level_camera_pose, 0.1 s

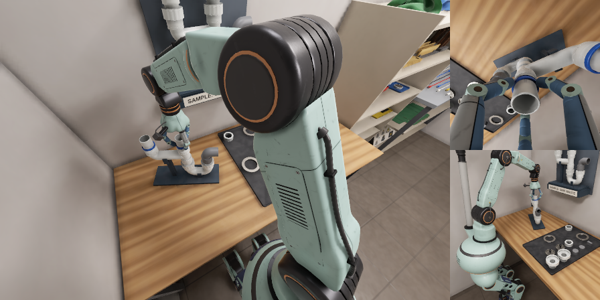R -169 456 411, 0 100 0, -63 0 78, 44, tips 0 -29 147, 26 15 147, -26 16 146. Base. Camera 708, 0 78 63, 100 0 0
R458614353500600500437500578044t500500500i500500500m500500500 B500500500

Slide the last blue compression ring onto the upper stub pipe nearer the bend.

R458615353500600500437500578029t500504499i496498499m504497499
